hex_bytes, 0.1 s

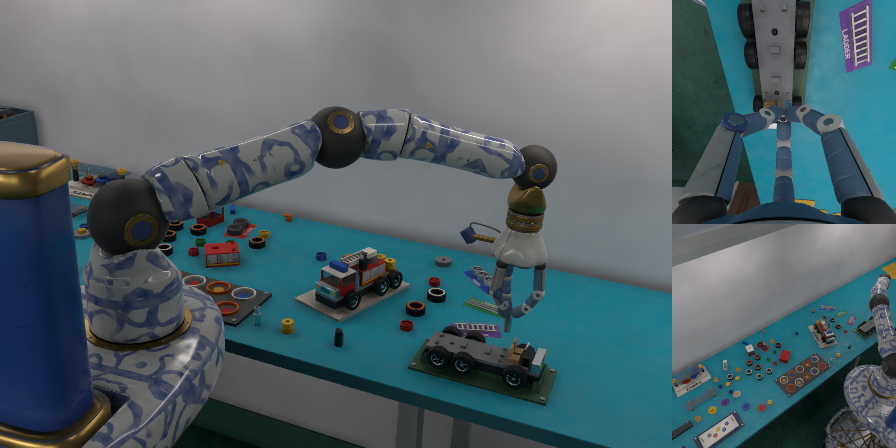R 315 631 1150, -5 100 -5, 82 8 56, 6, tips 0 -11 147, 8 5 147, -10 6 146. Base. Camera 757, 1 39 92, 100 -2 0

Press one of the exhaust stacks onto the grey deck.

7FD802849800800800FFF800800800800800800800800800800800800
